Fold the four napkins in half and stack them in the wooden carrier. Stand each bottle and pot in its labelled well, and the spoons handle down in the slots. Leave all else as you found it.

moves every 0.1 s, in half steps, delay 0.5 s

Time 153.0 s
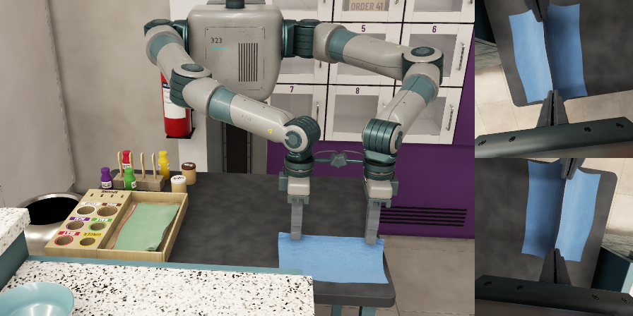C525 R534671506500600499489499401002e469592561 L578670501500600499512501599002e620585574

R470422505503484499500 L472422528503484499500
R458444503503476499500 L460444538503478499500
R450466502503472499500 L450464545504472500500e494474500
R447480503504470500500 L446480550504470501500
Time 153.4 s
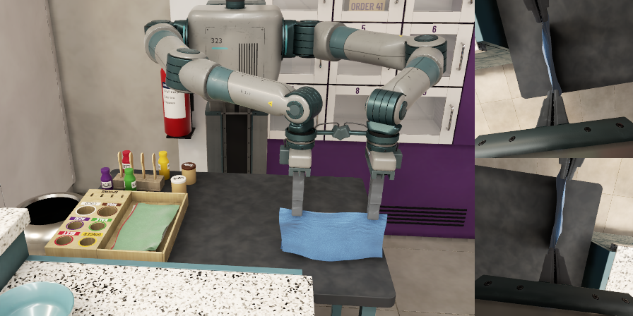C525 R534653506500600499489499401002e467581560 L577653501499600499512501599002e621577575

R447490505504468501500 L444490551504468501500
R449492504504468501500 L444492551504468501500
R451492505504468501500 L442494550504468501500
R449492504504468501500 L439492551504468501500
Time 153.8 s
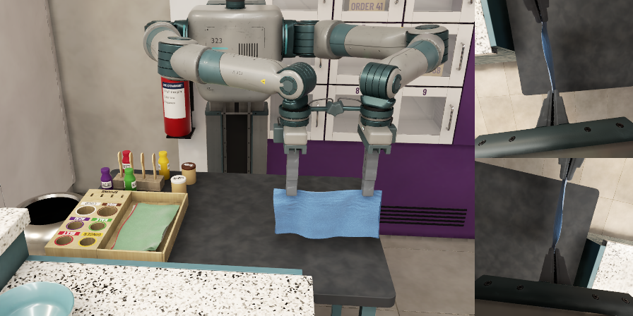C525 R529641506500600501498501400002e462573559 L573641506500600500502500600002e621570575

R451492505504468501500 L437492551504468501500
R451492505504468501500e468496498 L437492551504468501500
R453492505504468501500e470494499 L438492549504468501500
R453492505504470501500 L436492548504470501500
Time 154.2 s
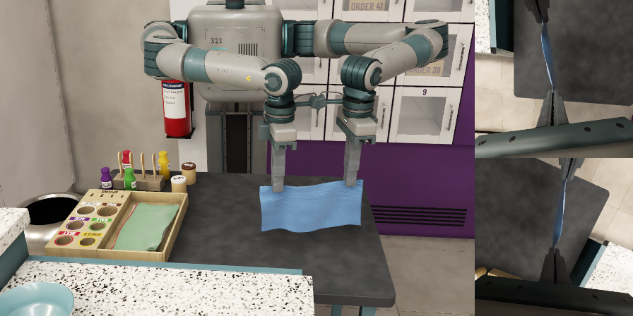C525 R521640506499600503517503401002e454572557 L564639514499600502484498599002e621567576

R455492506504470501500 L436492548506468502500
R453492505504470501500 L432492547506468502500
R455492506502468501500 L431492546503468503500
R453492505502468501500 L427492545503470503500
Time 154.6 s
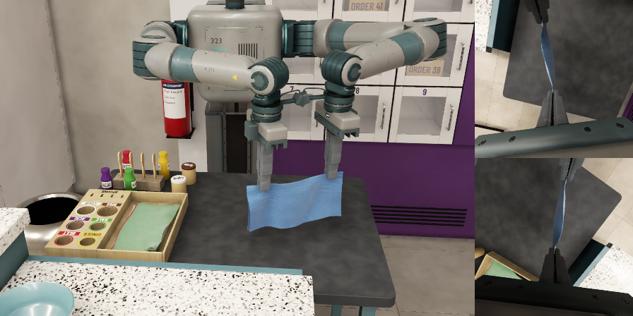C525 R513639507498600505535505406002e448572556 L554639522498600504466496594002e620566575

R453494505503470503500 L425492544503470503500
R450494506503470503500 L421494542505472504500e459486478
R448494506505470504500 L420494540505472504500e456488476
R447494505503472503500 L417494536505472504500
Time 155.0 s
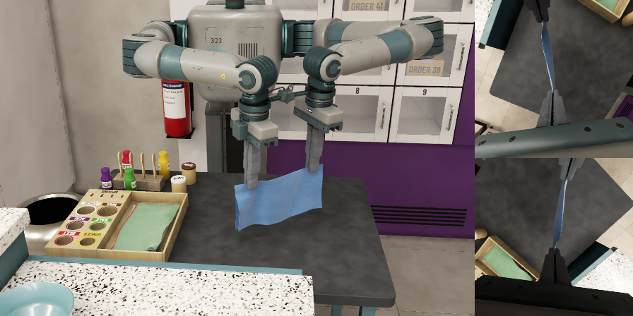C525 R506638507496600506551507414002e442571556 L543638529497600506449493586002e617564573

R443494504503472503500 L415494536503472503500
R442494505503474503500e467494502 L412494532503472503500
R440496507505474504500 L410496532502474505500
R440496507504474506500 L407496528504474506500
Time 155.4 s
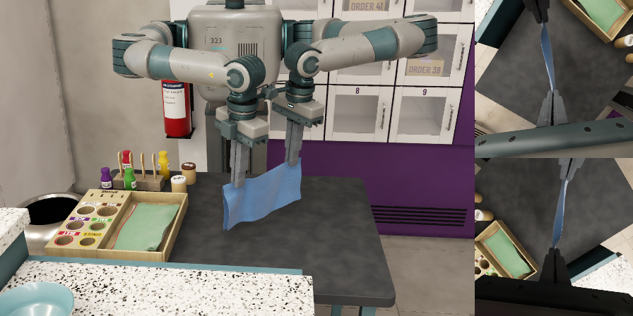C525 R498637508494600507565509425002e436571556 L531637536494600507435491576002e612563570

R436498505504474506500 L406496528504474506500
R434498504504476506500 L403496524504476506500
R432498504504476506500 L403498522503476508500
R432498504504476506500 L401498522503478508500e431498478
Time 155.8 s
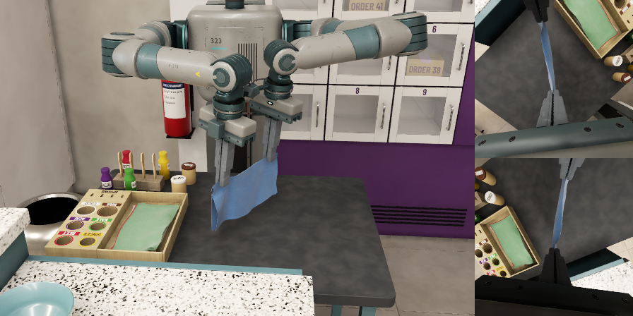C525 R489636508491599508576512436002e429570556 L517636542491599508424488564002e604561566

R432496504504478506500 L401498522503476508500
R433496506503478508500 L402496520503478508500
R433496506502478507500e462494509 L402498520502476507500
R433498506502476507500e462494509 L401498517502478507500
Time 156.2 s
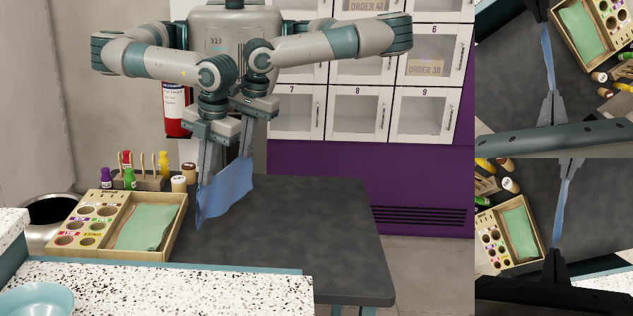C525 R478636509486599508584516448002e422569557 L502636546487599508416485552002e594560562

R433498506502476507500e459494512 L401498517502478507500
R433498506503478508500e463494511 L401496517502478507500
R433496506502478507500e461500511 L401498517502476507500
R433496506502478507500e461496513 L402496515501476509500
